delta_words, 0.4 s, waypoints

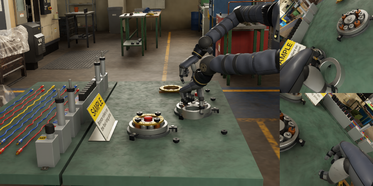R 240 478 1940, 0 100 0, -97 0 -25, 18, tips 16 24 124, 15 70 126, 7 44 74, -10 40 66, -22 39 59. L 203 472 1445, 1 100 -1, 56 -1 -83, 55, tips 15 0 125, 14 -94 125, 6 -45 63, -10 -42 56, -22 -42 51. Base. Camera 1435, -1 27 96, 100 3 0

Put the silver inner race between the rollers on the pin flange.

R right 1 away 1 tipaway 0 open 1t500501500i500500500m500500499r500500499l500500499 L right 14 up 2 away 103 tipaway 0 close 15t500459495i504543495m500500500r500500500l501501501
